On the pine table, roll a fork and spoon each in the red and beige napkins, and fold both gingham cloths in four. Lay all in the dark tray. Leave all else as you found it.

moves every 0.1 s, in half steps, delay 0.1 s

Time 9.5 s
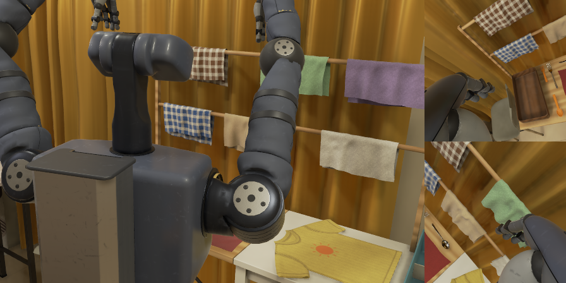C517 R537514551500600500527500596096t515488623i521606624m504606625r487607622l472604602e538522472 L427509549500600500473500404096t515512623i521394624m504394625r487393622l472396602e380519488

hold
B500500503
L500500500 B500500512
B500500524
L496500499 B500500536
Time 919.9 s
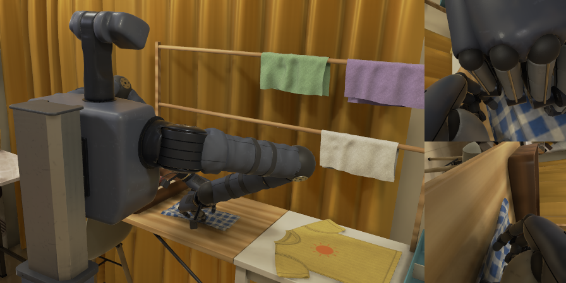C517 R492670582528577558411498545027t514517624i515576625m507543574r490540566l479539560e561592509 L501670599517594530411502545028t514483624i515424625m506456574r490460566l478461559e423563601

R501502502501500502500
Rt502500500 Lt502500501
hold
Rt502501500 Li500501500
Rt501506499i500495499r500500499l500500499 Lt502494499i501506499m500500499r500500499
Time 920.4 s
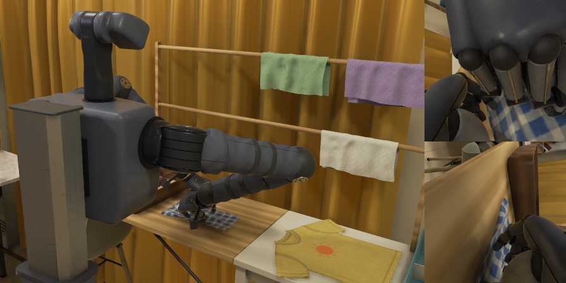C517 R492670582527577558411497545028t514517624i515576625m507543574r490540566l479539560e561593509 L501670599517594530411502545028t514483625i515424625m506456574r490460566l478461559e423562601

Rt502512499i501489499m500500497r500500497l500500497 Lt502488498i501512498m500500497r500500497l501499498
Rt502516498i501486498 Lt502484497i501515497
R500502500t502513498i501489498m500500497r500500497l501500497 Lt502488498i501510498m500500497r500500497l501499497
Rt502507499i501494499m500500497r500500497l501501497 Lt502494500i501504500m500500497r500500497
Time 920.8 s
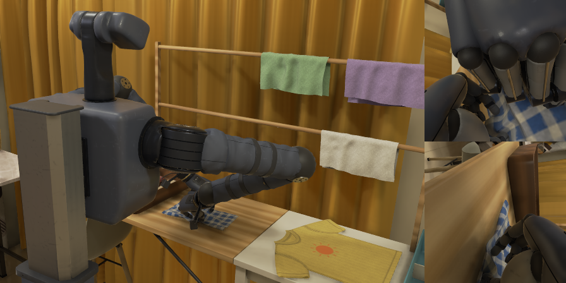C517 R492670582527577558411497545011t514528623i516565624m507543571r490540563l479539557e561593509 L501670600517594530411502545011t514472623i516436623m507456571r490460564l479460558e423563601

Rt501502500i500499500m500500497 Lt501500501i500499501m500500497l500500498
Rt501497501i500503501m500500497r500500497l500500498 Lt501502501i499498501m500500497r500500497l500500498
Ri499504501r500500499 Lt501503501i499497501r500500499
Rt500494501i499506501m499500502r500500502l500500501 Lt501505501i499494501m500500502r500500502l500500501
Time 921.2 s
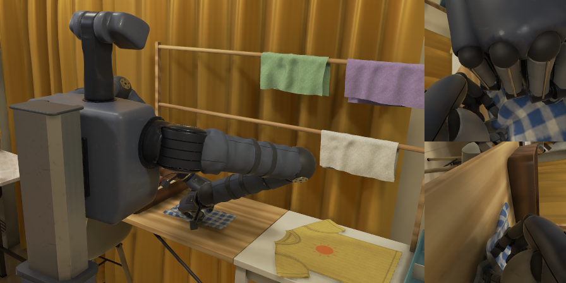C517 R492670582527577558411497545007t515531623i516563624m507543568r490540560l479540554e561593509 L501670600517594530411502545008t514470623i516437624m507456568r491460560l479460555e423563601

Rt501492501i499507501l500500503 Lt501508501i499492501m500502504r500501503l500502503
Rt500491501i499507501m500500502r499501504 Lt501509501i499492501m500502504r499499504
Rt501492501m500500502r499501503l500500503 Lt501509501i499493501m500501503r499499504l500501503
Rt502493501m500500502r500500502 Lt502508501i500494501
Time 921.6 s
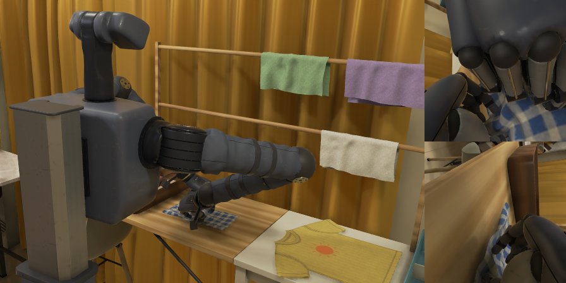C517 R492670581527577558411497545018t514524624i515571625m506543570r490541563l479540557e561593509 L501670600517594530411502545016t514475623i515430625m507458571r490460564l479462557e423563602

Rt502502500i501498500m500500504r500499502l500499502 Lt502503502i500499501m500498503r500500502
Rt502508499i501493499m500500502r500499500l500499500 Lt502496501i501503500m500498502
Rt502513498i501489498m500500498r500500497l500500497 Lt502490499i501510499m500499499r500500498l500499498
Rt502515497i501487497l501501497 Lt503485497i502515497m500500497r500500497l501499497
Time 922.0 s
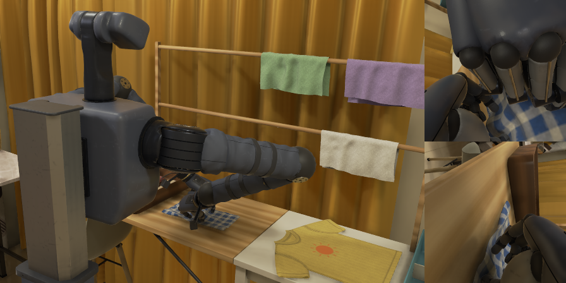C517 R492670581527577558411497545015t514526624i516568625m506543573r490540565l478539559e561593509 L501670600517594530411502545019t513477624i515429625m507456574r490460566l479462559e423563601

Rt502508499i501494499m500500497r500500497 Lt502489498i501509498
Rt501501500i500500501m500500497r500500497l501501498 Lt502492499i501506499m500500497r500500497l501499498
Rt500496502i499504502m500500497l500500498 Lt501499500i500501500m500500497r500500497l501500498
Rt500499501i499501501m500500497r500501497l500500498 Lt501497500i500503500m500500497l500500498
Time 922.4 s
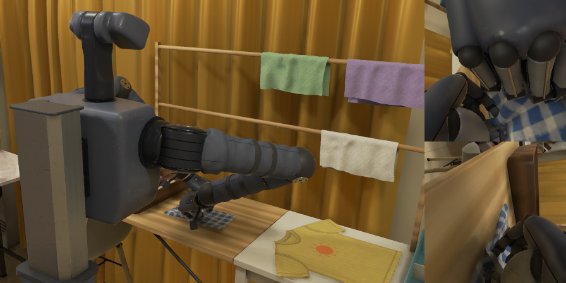C517 R492670582527577558411497545002t515535622i516561624m506543569r490540561l479540555e561593509 L501670600517594530411502545002t515465622i516439624m507457570r490460562l479460556e423563602

Rt501502501i500498500m500501498l500501498 Lt501498500i500502500m500500497r500500497l500500498
Rt501505499i501495499m500501498r500501498 Lt501494499i501506499m500500497l500500498
Rt501506499i501495499m500501498r500501498l500501498 Lm500500497r500499497l500499498
Rt501508498i501492498m500501498 Lt501493498i501508498m500500497l500499498
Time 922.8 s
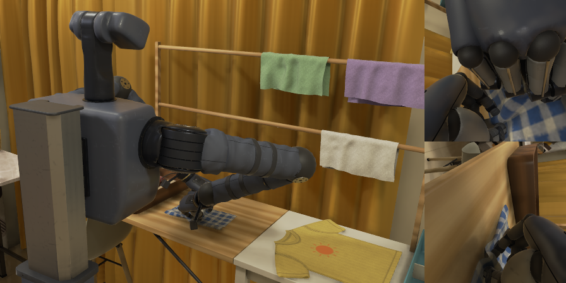C517 R492670581527577558411497545001t515536623i516560624m506544565r490541558l478541553e561593508 L501670600518594530411502545000t515462622i516442624m507457566r490460559l479460553e423563602

Rt501509497i501491497m500501498r500501498 Lt501493498i501507498r500499498
Rl500500499 Lt501493498i501508498m500499498r500499498l500499499
Rt501508498i501493498r499501499 Lt501493498
Rt501507498 Lt501493498i501508497r500499499
Lt501492498i501509497r499499499
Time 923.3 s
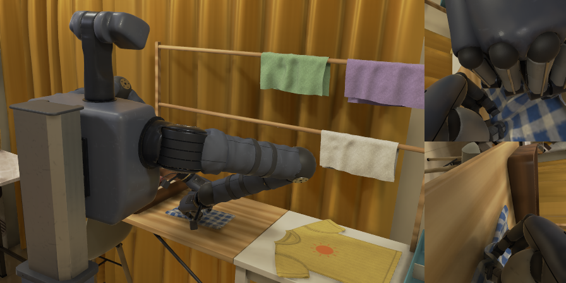C517 R492670581527577558411497545000t515540622i516556623m507545563r490543556l478541551e561593508 L501670599518594530411503545000t515460622i516443624m507456563r490458556l478459551e423563602

Rt501508498i501492498
hold
Ri501492497 Lt502492497
Rt502510497i502491497
hold
hold
hold
Rt501510496i501490496
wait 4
R501500502 L498502501
R501496502 L500500500
R501492502499500498500 L500494500
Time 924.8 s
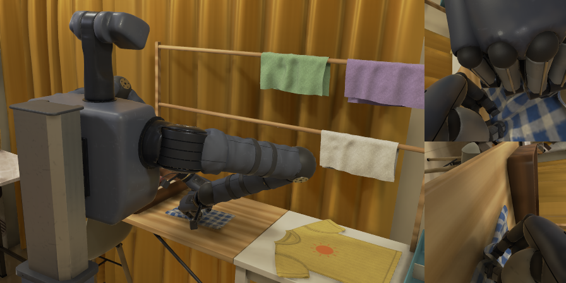C517 R492670582527577558411497545000t515540623i516555624m507545563r489543556l478541551e561593508 L501670600517594530411502545000t515460622i516443624m507456563r489457556l478459551e422563602

R500486500 L500488500
R500482500 L500484500501500502500t501496499i501505499
R500480500499500498500 L500480500t501499500i500502500
R500480500 L499480498m499500501r500500501
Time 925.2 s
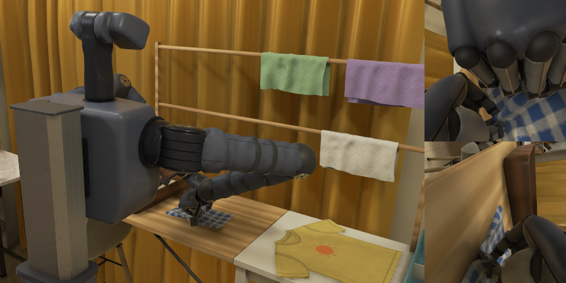C517 R492667582528577558411498545000t515540623i516555624m507545563r489543556l478541551e561590509 L501667600517594530411501545000t515460623i516444624m507456563r489457556l478459551e423561601

R498480501499500498500 L499482498501500502500l501500501
R498482501e499476511 L500482500m500500502
R500484500e498478509 L500484500r500500501
R500490500e501490502 L500488500
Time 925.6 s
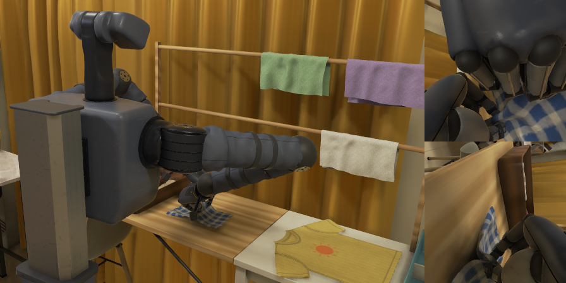C517 R492663582529576558411499545000t515540623i516555624m507545563r489543556l478541551e561586510 L501663599516594530411500545000t515461623i516443625m506456564r490458557l479459552e423556600

R500494500e500496500 L500492500i501503499
R501496502499500498500e499498502
Re501496502
R500500500 Li500503499
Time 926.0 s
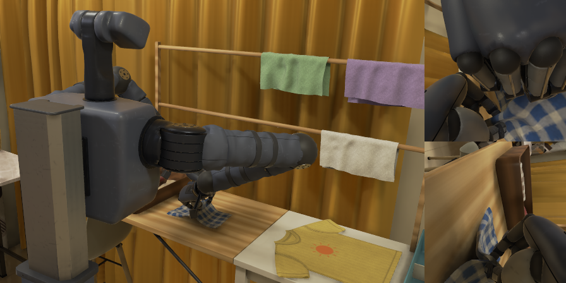C517 R492662582529576557411500545000t515540623i516555624m507545563r489543556l478541551e561584511 L501662599516594530411500545000t515461623i517444624m507456565r490458558l479459552e423555600

hold
L500500500
R500498500 L500498500
R500494500 L500494500
R500488500 L500488500
